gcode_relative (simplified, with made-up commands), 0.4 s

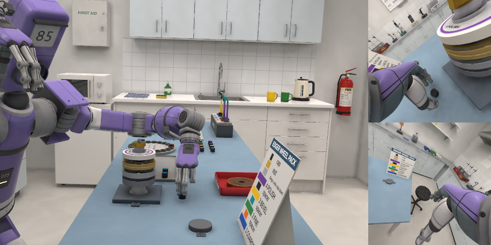R 370 -198 364, 0 0 -100, 100 0 0, 96, tips 15 -12 123, 21 106 124, 4 106 125, -13 107 122. L 500 279 33, 0 0 -100, -42 91 0, 45, tips 16 -17 124, 24 -77 125, 7 -76 125, -10 -40 66. Base. Camera 1038 -720 427, -47 87 -17, 88 48 3

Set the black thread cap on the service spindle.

T2 G91 G1 X0.4 Y0.2 Z-13.9 A0.0 B0.0 C0.0 S39.7
T2 M100 (thumb) -0.7 -0.9 -0.3
T2 M100 (index) -0.2 0.4 -0.1
T2 M100 (middle) -0.8 1.4 -0.4
T2 M100 (ring) 0.0 0.0 0.6
